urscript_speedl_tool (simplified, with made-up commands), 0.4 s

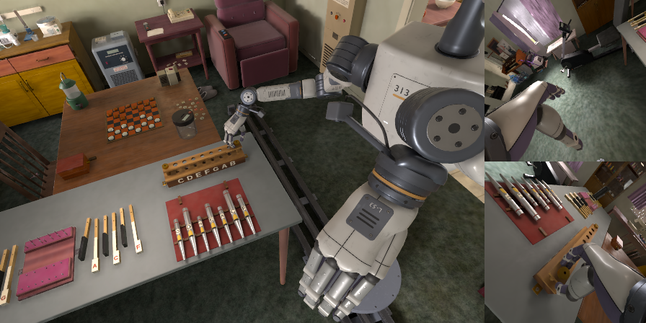R -111 904 943, 0 100 2, -80 1 -59, 36, tips 15 21 124, 24 72 125, 6 73 125, -10 40 66, -21 39 59. L 91 399 162, 0 100 0, 74 0 67, 96, tips 15 12 123, 21 -106 124, 4 -106 125, -13 -107 122, -28 -104 102. Base. Camera 1816, -7 74 67, 100 10 0

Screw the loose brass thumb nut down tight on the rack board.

right: speedl(in_tool([-0.003, 0.000, -0.002, -0.01, 0.00, -0.96]), a=5)
right: rq_move(193)
right: set_thumb([0.000, 0.013, 0.002])
right: set_index([0.000, -0.019, 0.000])
right: set_middle([0.000, -0.017, 0.000])
right: set_ring([0.000, 0.002, -0.001])
right: set_little([0.000, 0.000, 0.003])
left: speedl(in_tool([0.000, 0.000, 0.000, 0.00, 0.00, 0.00]), a=5)
left: rq_move(0)
left: set_thumb([0.000, 0.000, 0.000])
left: set_index([0.000, 0.000, 0.000])
left: set_middle([0.000, 0.000, 0.000])
left: set_ring([0.000, 0.000, 0.000])
left: set_little([0.000, 0.000, 0.000])
set_base([0.000, 0.000, 0.000])
